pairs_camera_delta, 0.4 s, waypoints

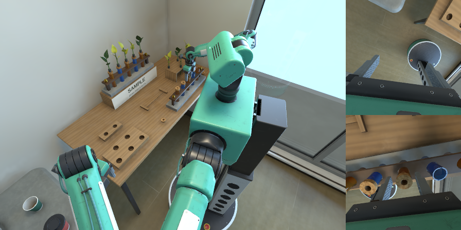R 120 -294 1402, -1 66 75, 55 -63 55, 54. L -241 258 611, 0 66 75, 35 -70 62, 110. Base. Camera 1852, 0 -66 -75

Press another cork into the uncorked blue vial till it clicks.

R: position x=-3 y=-21 z=-31 rotation rx=-0.1 ry=+0.1 rz=-0.1 | L: position x=+0 y=+0 z=+0 rotation rx=+0.0 ry=+0.0 rz=+0.0 | base forward=+0 left=+0 turn_left=+0.0
